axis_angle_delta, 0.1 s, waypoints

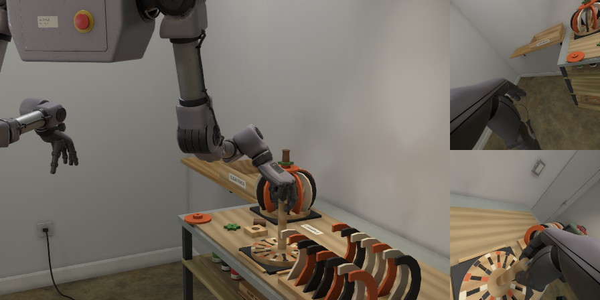R 414 -389 175, 1 0 -100, -27 -96 0, 19, tips 15 30 125, 22 64 126, 5 63 125, -12 43 55, -28 40 51. L 372 324 259, 0 0 -100, -100 0 0, 96, tips 15 12 123, 26 -105 124, 5 -106 125, -16 -106 122, -40 -102 103. Base. Camera -1172 -693 697, 93 28 -21, 29 -96 0

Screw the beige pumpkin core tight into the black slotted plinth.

right position: 0.1 0.0 0.0; rotation: 0.01 0.02 -1.00 48.8; gripper: 0.5; thumb: 0.2 1.4 -0.4; index: -0.1 -1.0 -0.3; middle: 0.0 -0.5 -0.2; ring: 0.0 -0.1 0.1; little: 0.0 -0.1 0.0
left position: 0.0 0.0 0.0; rotation: -0.64 0.74 -0.21 0.1
base: 0.0 0.1 -0.1
